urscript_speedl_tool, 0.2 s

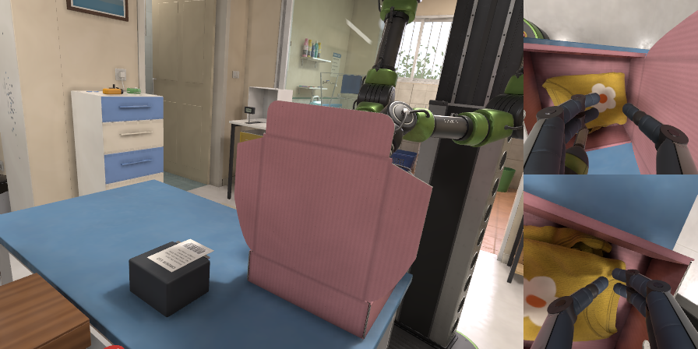R 164 382 765, -7 99 15, 19 -13 97, 5, tips 0 -12 146, 12 10 147, -12 10 147. L 215 270 626, -15 97 -20, -60 -25 -76, 32, tips 0 25 145, 12 -23 146, -12 -24 146. Base. Camera 1188, 2 28 96, 100 -8 0

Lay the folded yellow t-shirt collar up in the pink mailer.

speedl(in_tool([0.018, -0.080, -0.023, 0.26, -0.02, 0.02]), a=5) # right
rq_move(243) # right
set_thumb([0.000, 0.000, 0.000]) # right
set_index([0.000, 0.000, 0.000]) # right
set_middle([0.000, 0.000, 0.000]) # right
speedl(in_tool([0.000, 0.000, 0.000, 0.00, 0.00, 0.00]), a=5) # left
rq_move(191) # left
set_thumb([0.000, 0.000, 0.000]) # left
set_index([0.000, 0.000, 0.000]) # left
set_middle([0.000, 0.000, 0.000]) # left
set_base([0.000, 0.000, 0.00])
